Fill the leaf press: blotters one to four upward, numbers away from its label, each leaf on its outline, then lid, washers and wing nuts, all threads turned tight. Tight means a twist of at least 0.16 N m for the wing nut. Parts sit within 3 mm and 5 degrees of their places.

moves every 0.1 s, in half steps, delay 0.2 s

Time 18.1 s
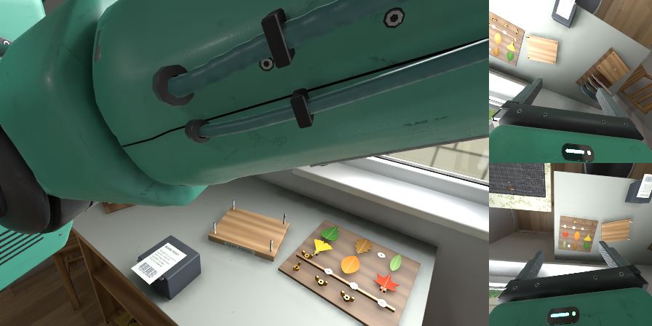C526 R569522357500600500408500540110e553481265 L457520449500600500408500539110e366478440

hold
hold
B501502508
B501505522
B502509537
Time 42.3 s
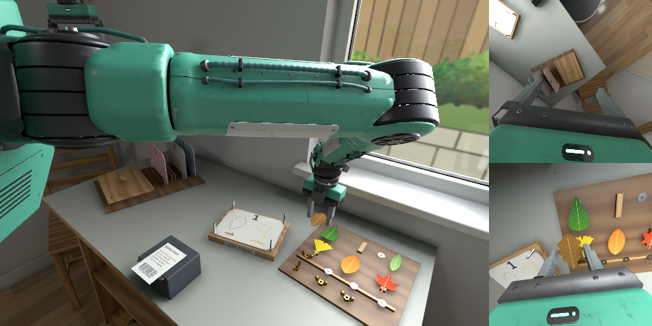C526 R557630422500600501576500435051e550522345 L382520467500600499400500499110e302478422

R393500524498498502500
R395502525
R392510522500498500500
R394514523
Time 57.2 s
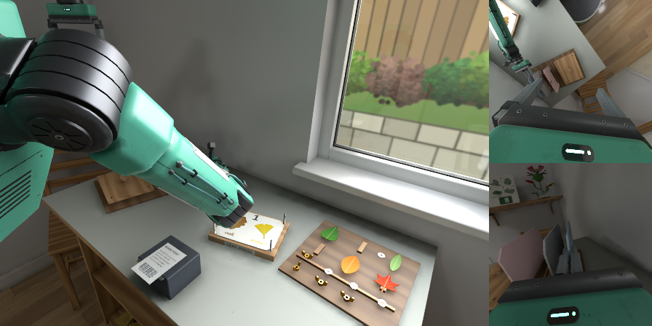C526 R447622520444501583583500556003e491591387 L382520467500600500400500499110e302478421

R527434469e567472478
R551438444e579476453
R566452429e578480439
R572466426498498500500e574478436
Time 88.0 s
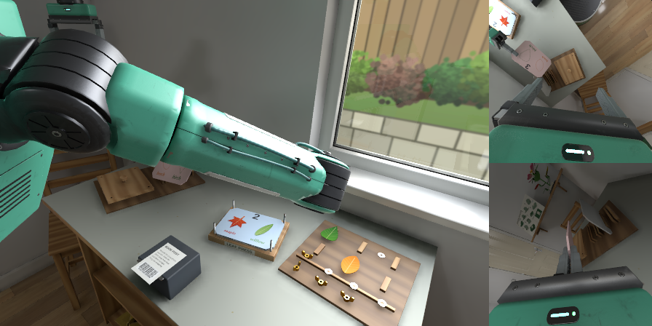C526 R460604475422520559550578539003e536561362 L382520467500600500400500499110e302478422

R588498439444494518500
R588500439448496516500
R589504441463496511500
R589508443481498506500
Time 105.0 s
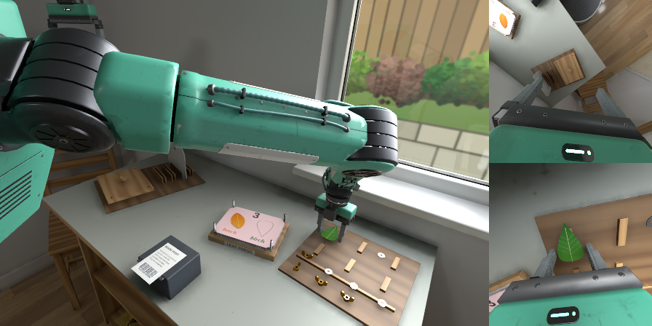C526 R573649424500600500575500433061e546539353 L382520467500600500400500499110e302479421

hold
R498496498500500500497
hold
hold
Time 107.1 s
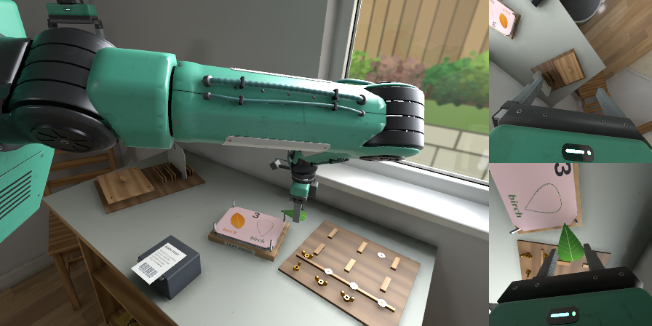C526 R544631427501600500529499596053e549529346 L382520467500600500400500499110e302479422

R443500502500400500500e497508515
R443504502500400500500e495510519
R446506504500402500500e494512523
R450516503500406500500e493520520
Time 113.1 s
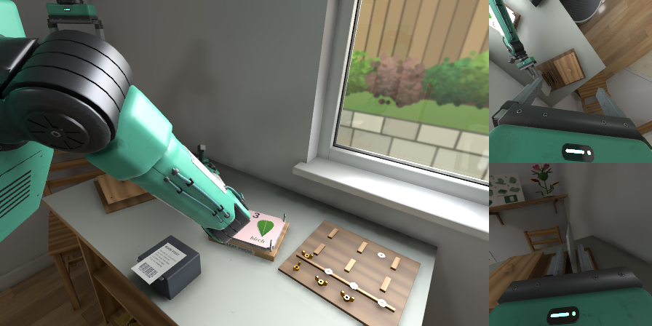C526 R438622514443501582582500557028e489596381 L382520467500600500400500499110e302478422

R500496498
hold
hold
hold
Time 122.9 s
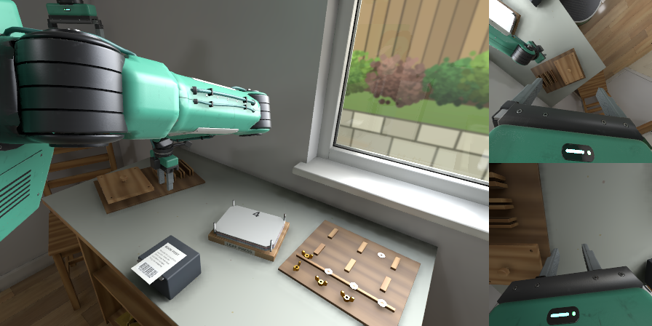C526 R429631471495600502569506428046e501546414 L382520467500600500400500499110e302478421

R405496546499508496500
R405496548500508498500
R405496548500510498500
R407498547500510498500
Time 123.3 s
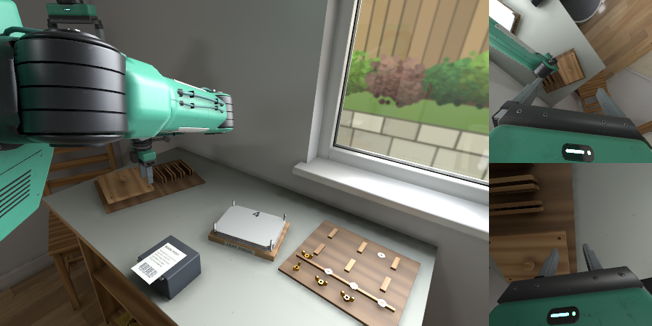C526 R408631482497600501564503423049e478549424 L382520467500600500400500499110e302478421

R411498547502508498500
R428498538502506498500
R448496526502506498500
R474496513
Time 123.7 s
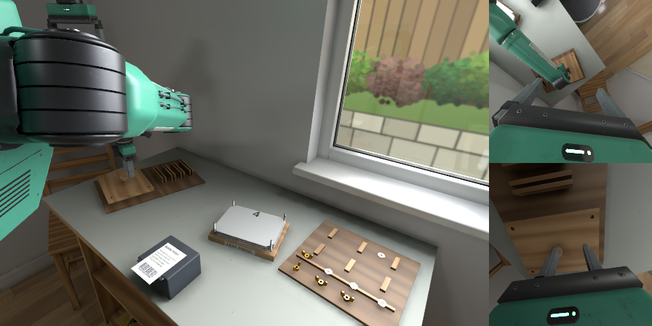C526 R387631493499600500559501419049e450550428 L382520467500600500400500499110e302478421

hold
hold
hold
hold
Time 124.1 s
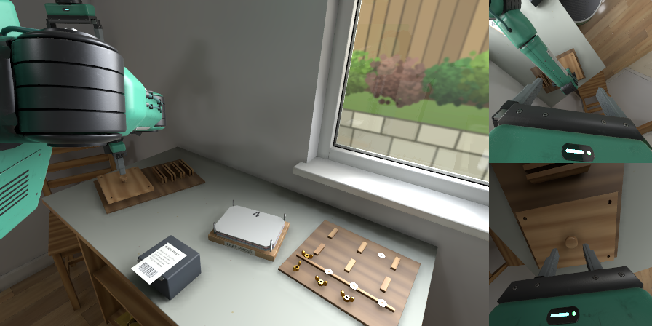C526 R380631497500600500556500417049e437549427 L381520467500600500400500499110e302478421

hold
hold
hold
R505498495
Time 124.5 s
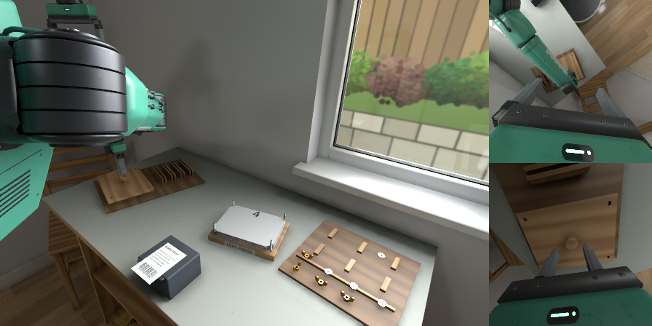C526 R380631497500600500556500417049e437549427 L382520467500600500400500499110e302478421

hold
hold
R501496496
hold
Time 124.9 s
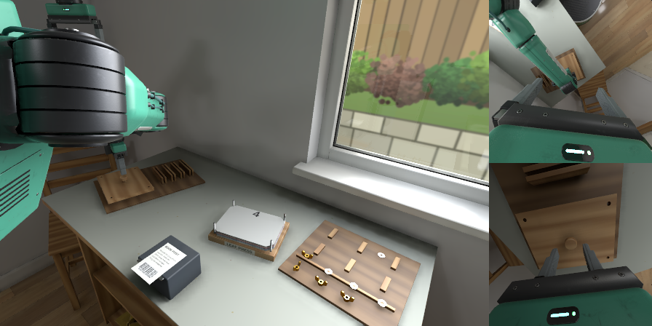C526 R381631497500600500556501417049e438549427 L382520467500600500400500499110e302478421

hold
R503512495
R504528497
R502536498
R501534496
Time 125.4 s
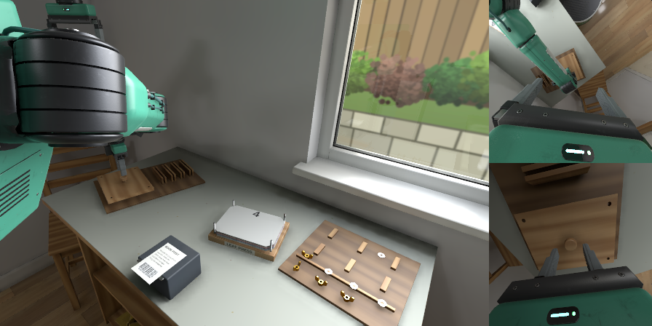C526 R381633496500600500557501418049e438550427 L382520467500600500400500499110e302478421

R501530496
R503526495
R501514496
hold
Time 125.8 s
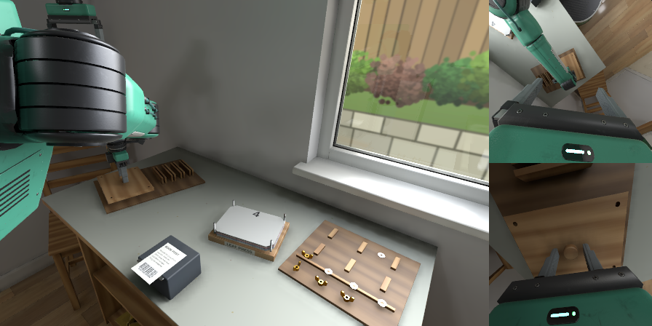C526 R381641497500600500556500417049e432554424 L382520467500600500400500499110e302478421

hold
R501496496500500500460
R501496496500500500460
R501496494500500500460
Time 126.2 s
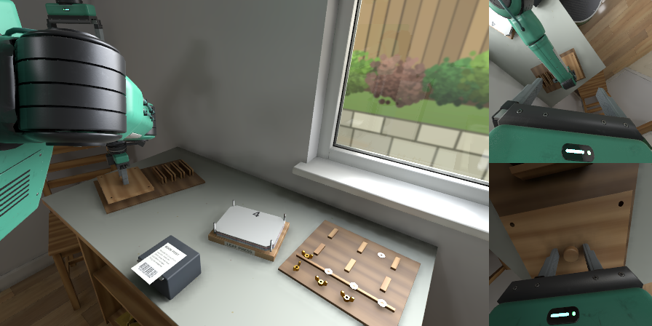C526 R381642497500600500556500417049e430555423 L382520467500600500400500499110e302478421

R503496493500500500471
hold
R503496495
hold
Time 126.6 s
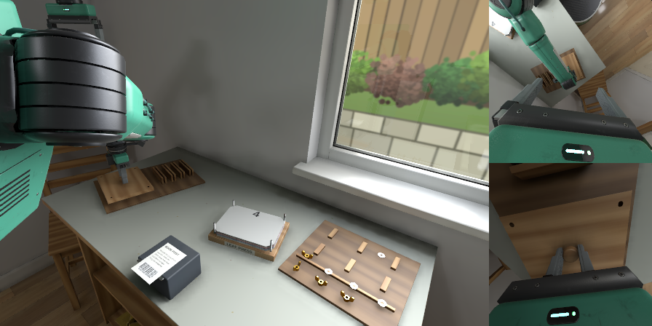C526 R381642497500600500556500417029e430555423 L382520467500600500400500499110e302478421

hold
hold
R503468495
R507440493
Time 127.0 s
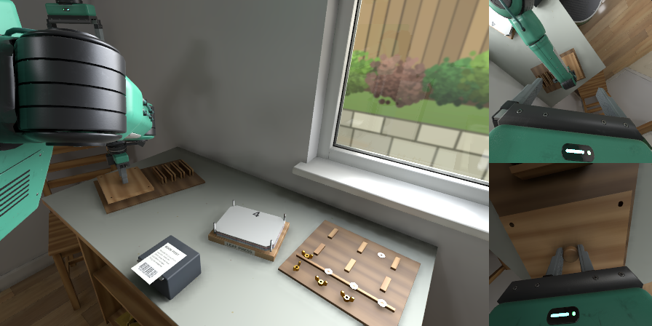C526 R381642497500600500557500418029e430555423 L382520467500600500400500499110e302478421

R529428482500496502500
R556432463500492502500
R580446451500490500500
R590466445500490500500
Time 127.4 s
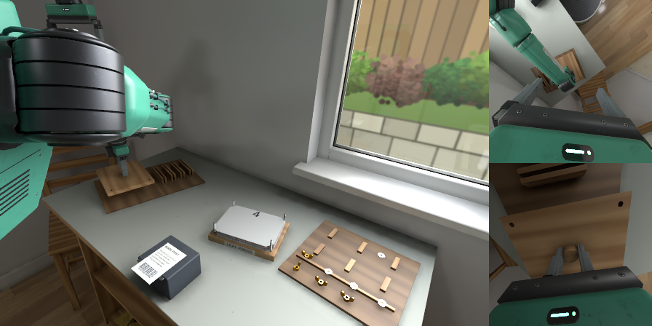C526 R384631494500600501558501419029e442551427 L381520467500600500400500499110e302478421

R595478442498490500500e618484489
R595482442498488500500e611482482
R593484442498488500500
R593486442500488500500
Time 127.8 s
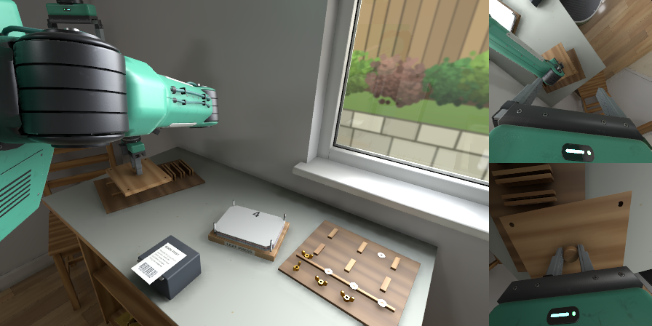C526 R404625483499600501564501424029e471546427 L382520467500600500400500499110e302478421

R595486442500488500500
R595488442498488500500 L499498496
R595490442498488498500
R595492442500488498500
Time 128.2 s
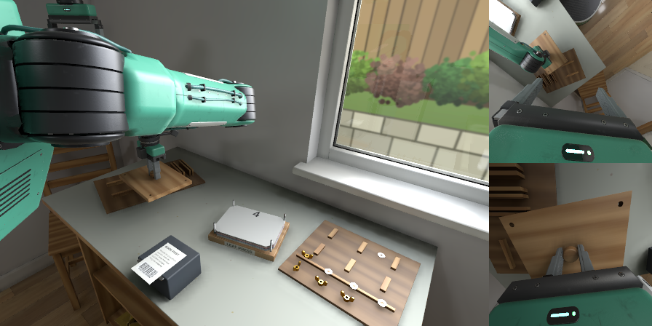C526 R424622471499600501571501430029e495542419 L382520467500600500400500499110e302478421

R593492442500488500500
R593492442500490500500e577478441
R594494444500490500500
R592494445500488500500
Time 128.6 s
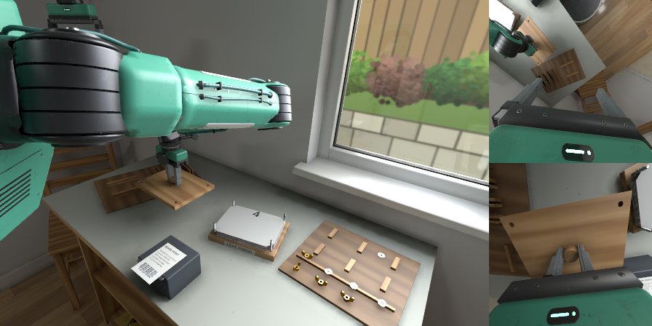C526 R445622458499600501577501437029e515539407 L382520467500600500400500499110e302478422

R591498443498488500500
R591498443498490498500
R589500443500490498500
R589502443500488500500
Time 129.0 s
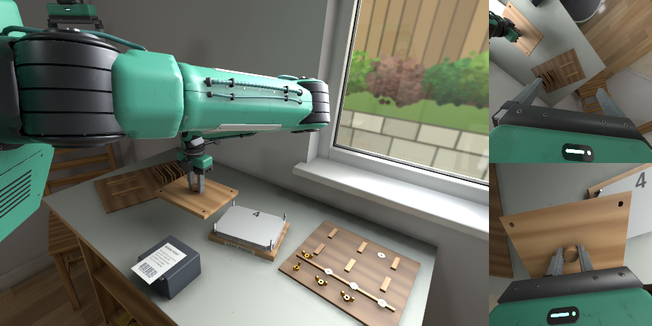C526 R466622446499600500583501444029e531535391 L382520467500600500400500499110e302478422

R589506443500488500500
R590510445500490500500
R590514445500490498500e531476427
R586518446500490498500e525476435
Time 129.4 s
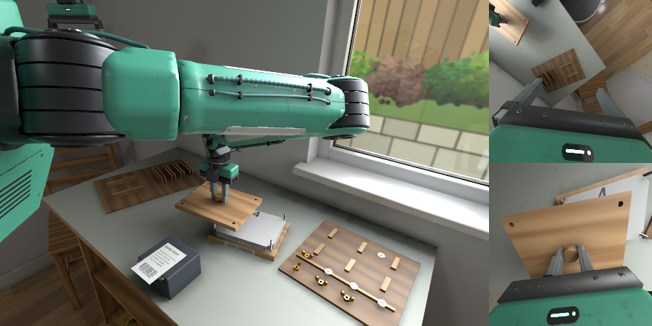C526 R486623434499600500587501451029e542531372 L382520467500600500400500499110e302478422

R567516457500492500500
R547514469500494500500
R523506484
hold
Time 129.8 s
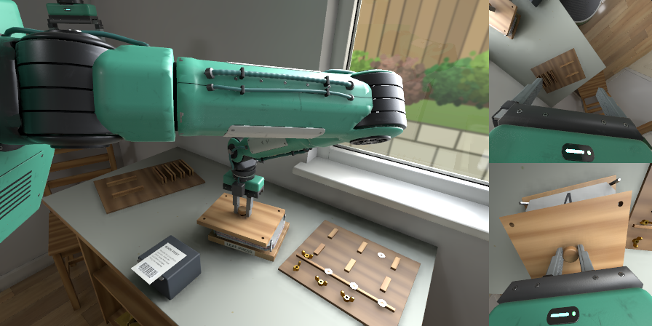C526 R503628423499600500590501457029e548526357 L382520466500600500400500499110e302479421

R498496500
hold
hold
hold
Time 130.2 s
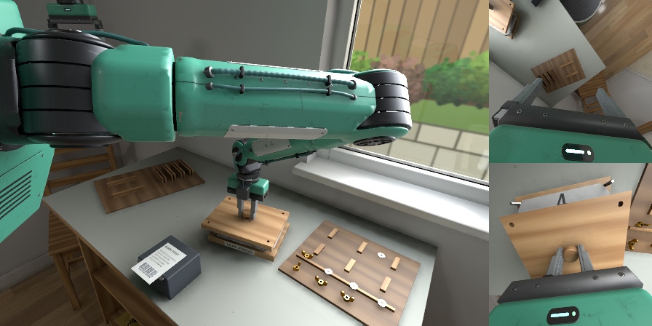C526 R505629422500600500591500458029e548526354 L382520467500600500400500499110e302479422

hold
hold
R494494499
hold
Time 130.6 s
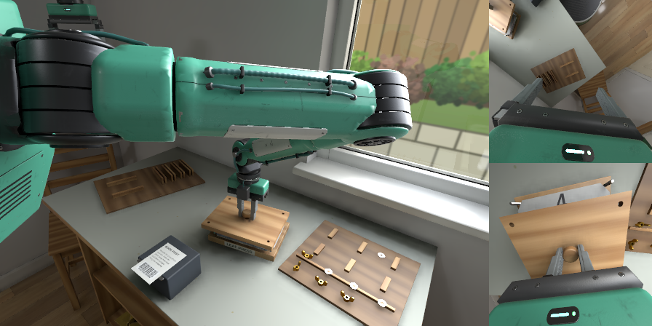C526 R505629422500600500591501458029e548526354 L382520467500600500400500499110e302479422

hold
hold
R505498517
R514500534
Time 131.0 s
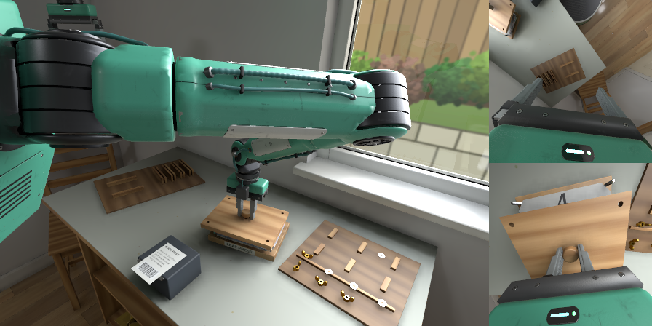C526 R505629422500600500591500458029e548526355 L382520467500600500400500499110e302479422

R515504538
R512506530
R505506515
R500508502
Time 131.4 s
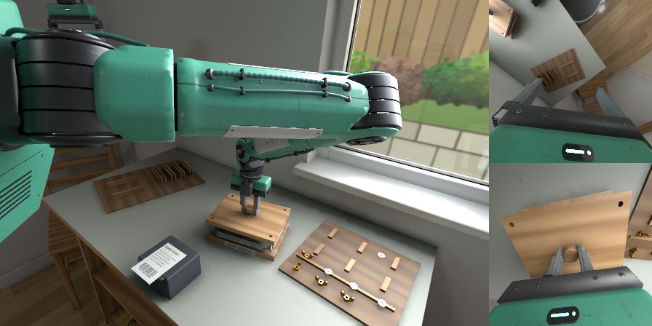C526 R508630429499600500591501458029e547527358 L382520467500600500400500499110e302479421

R497508496
R497508496
hold
hold
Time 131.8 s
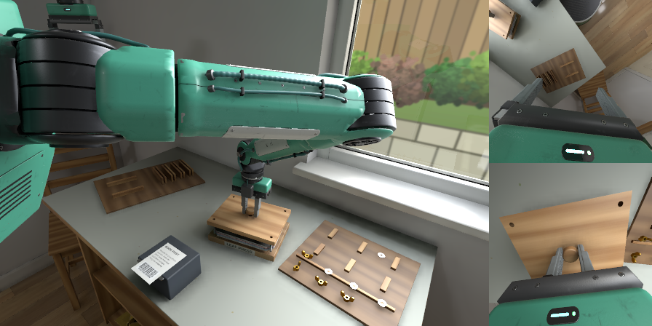C526 R508633431500600500591501458029e546529361 L382520466500600500400500499110e302478421

hold
hold
R497504496
R497514496
R498516498
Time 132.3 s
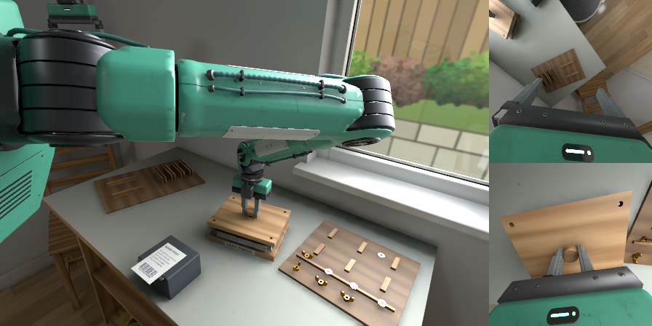C526 R508634431500600500591501458029e546529361 L382520467500600500400500499110e302479422

R500512498500500500517
R500506498
hold
hold
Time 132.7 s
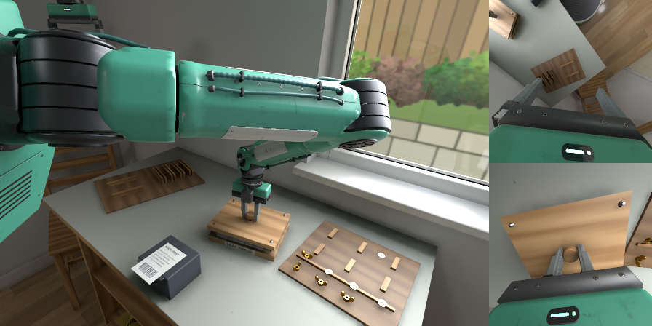C526 R508638431499600500591501458035e546531362 L382520467500600500400500499110e302479421

hold
hold
R501472494500490500500
R508448488500478500495
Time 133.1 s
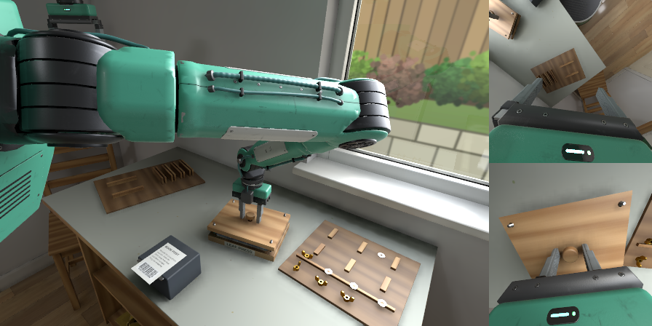C526 R508638431499600500591501458046e545531363 L382520467500600500400500499110e302479422

R528438475500466500500
R547440457500456500496
R563460446500452500500
R572488438500452500497
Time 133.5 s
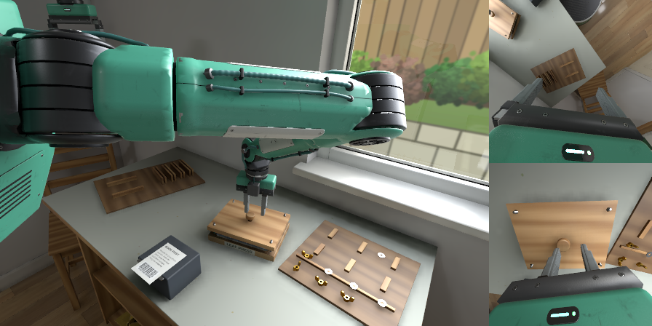C526 R513628427500600500597500477037e548527356 L382520467500600499400500499110e302479422

R576508437500452500500
R574518438500452500496
R572524438500452500500
R572528438502452500500
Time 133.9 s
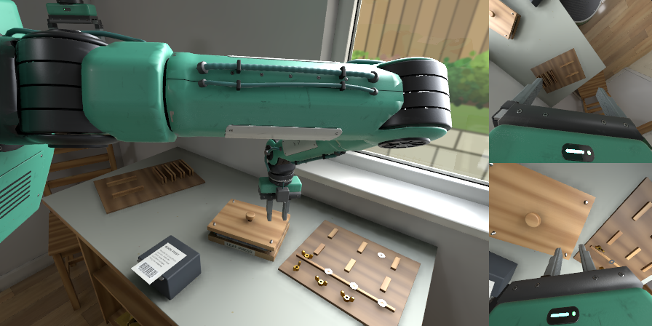C526 R529626414500600500599500513030e551521340 L382520466500600500400500499110e302479422

R574530438502452500500
R572530438500454500500
R572528440500454498500
R569526443500454498500
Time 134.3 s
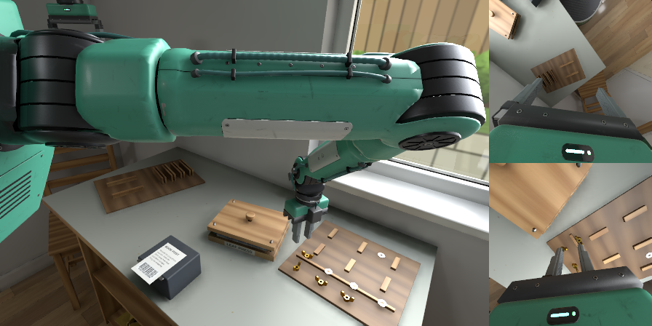C526 R546633400500600500588500548030e551517330 L382520467500600500400500499110e302479422

R556518451500462500500e499500484 Le505504503
R540510464500474500500
R519502482502486500500
hold
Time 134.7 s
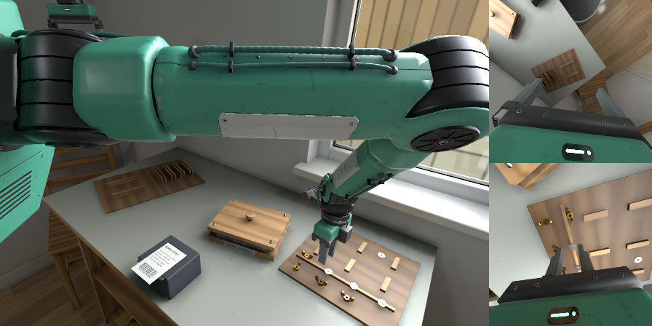C526 R560638389500600500570500572030e551515326 L382520467500600500400500499110e302479422

hold
hold
R500498498
hold
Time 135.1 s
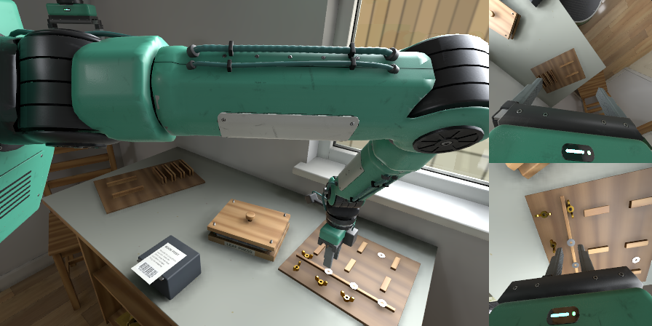C526 R561638387500600501567499575030e551515324 L382520467500600500400500499110e302479422

R498500498
R498516498
R498532498
R498536498
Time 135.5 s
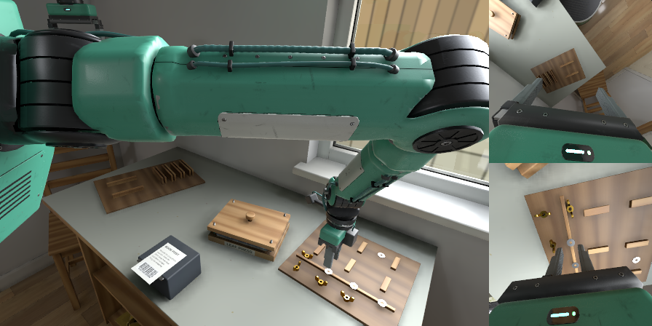C526 R561639387500600501567499574030e551515325 L382520467500600500400500499110e302479422

R500530498
R498520498
R498514498
hold
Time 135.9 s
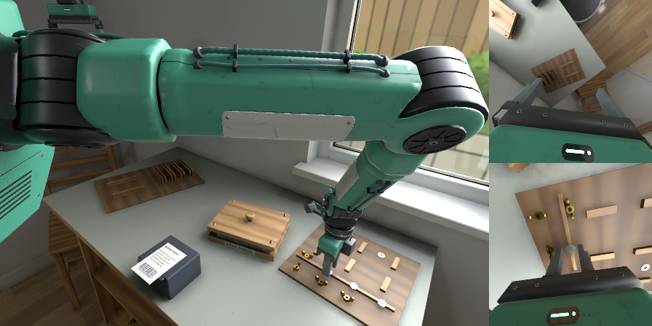C526 R562647387500600500567499575030e551518330 L382520467500600500400500499110e302479422

hold
hold
R500498498500500500488
hold
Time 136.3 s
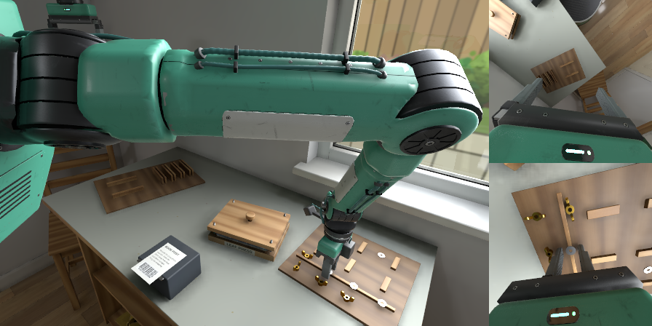C526 R561648387500600501567499575030e551519332 L382520467500600500400500499110e302479422

hold
R498498498500500500497
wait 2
R492474501
R484450511
R463442531
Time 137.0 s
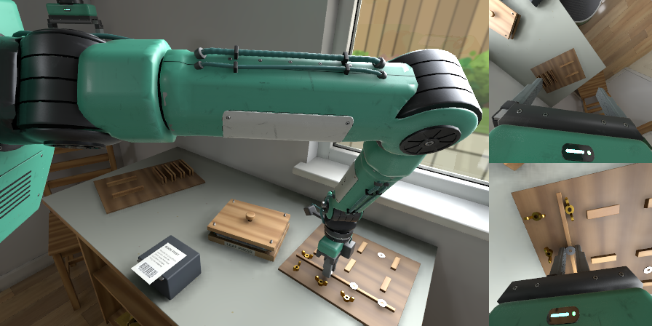C526 R562648387500600500567500575020e551519332 L382520467500600500400500499110e302479422

R443446553
R433456565
R429464568
R427468570
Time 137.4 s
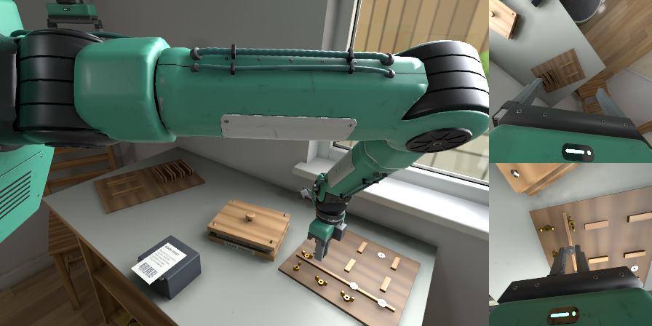C526 R554637394500600501567499574020e551516329 L382520466500600500400500499110e302479422

R427470568
R427472568
R427474570
R425478571
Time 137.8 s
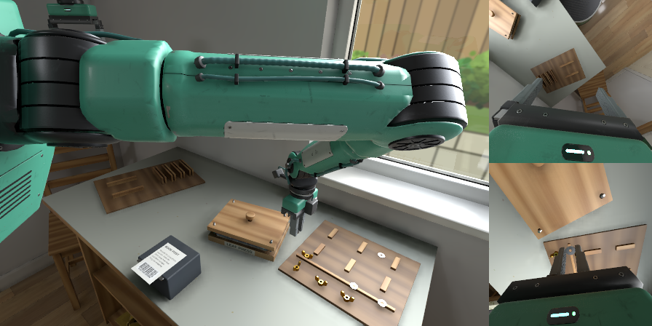C526 R539631410500600500567500574020e551520336 L382520467500600499400500499110e302479422

R425480569e488518577
R425484571
R426486573
R425492571
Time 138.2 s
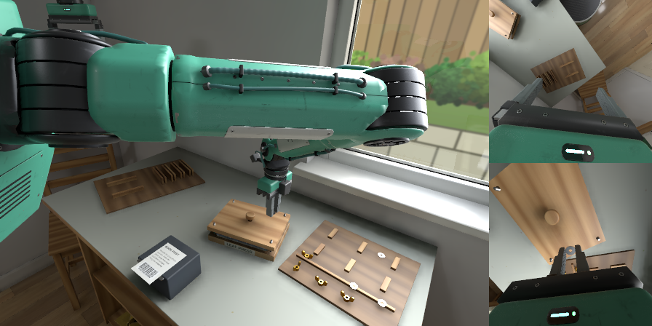C526 R523626426500600500567500574020e549524350 L382520467500600500400500499110e302479422

R425498571
R425506569
R429514566
R444518551
